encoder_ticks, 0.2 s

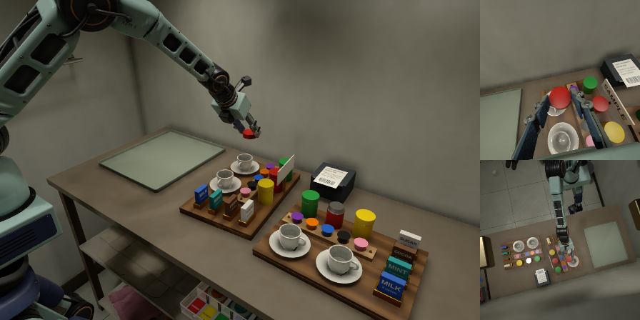R joints 45 43 31 94 -8 12 -24, 699 -193 994, 64 4 -77, 6 -100 0, 50. Torso joints 386. Base. Camera -111 -747 1424, 71 51 -49, 58 -81 -1
2558,2532,2406,3122,1958,2181,1780,50,386,0,0,2048

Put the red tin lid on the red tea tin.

2639,2561,2447,3092,1950,2213,1729,44,386,0,0,2048
